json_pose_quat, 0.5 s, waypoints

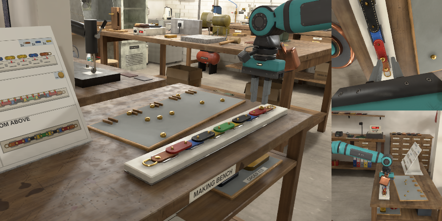R 636 -272 60, 0 0 -100, 95 -32 0, 25. Camera 512 704 333, 38 -87 -32, -91 -41 2
{"arm": {"position": [0.636, -0.272, 0.060], "rotation": [0.001, 0.813, 0.582, 0.000], "gripper": 0.025}}

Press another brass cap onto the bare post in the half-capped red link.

{"arm": {"position": [0.761, -0.352, 0.055]}}
